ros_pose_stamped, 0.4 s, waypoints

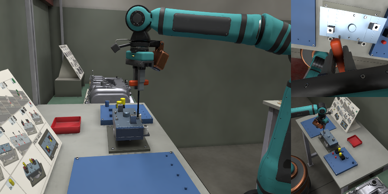R 530 -41 1089, -1 0 -100, 61 -79 0, 17. Camera 450 753 1241, 7 -97 -23, -100 -8 3
pose: {position: {x: 0.5299, y: -0.0412, z: 1.0890}, orientation: {x: -0.947, y: -0.321, z: 0.002, w: 0.001}}
gripper: {position: 0.0173}

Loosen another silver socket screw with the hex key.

pose: {position: {x: 0.5295, y: -0.0409, z: 1.0890}, orientation: {x: -0.810, y: -0.587, z: 0.001, w: -0.003}}
gripper: {position: 0.0000}
